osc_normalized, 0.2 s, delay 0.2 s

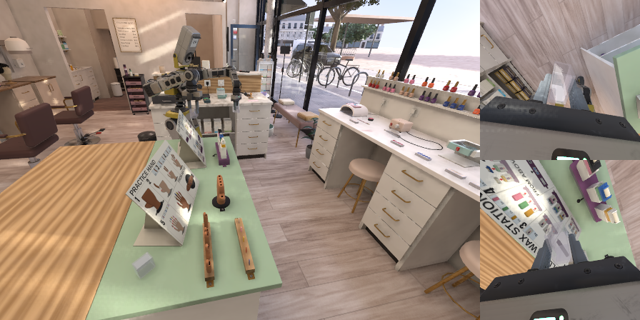R 430 -470 323, 0 -1 -100, 98 20 0, 33. L 459 153 182, 0 0 -100, -13 -99 0, 33. Base. Camera 1138 -1505 696, -31 81 -51, 93 37 2

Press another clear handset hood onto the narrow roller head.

[0.183, 0.297, -0.186, -0.008, 0.005, 0.170, 0.57, 0.000, 0.000, 0.000, 0.000, 0.000, 0.000, 1.00, 0.000, 0.000, 0.000]
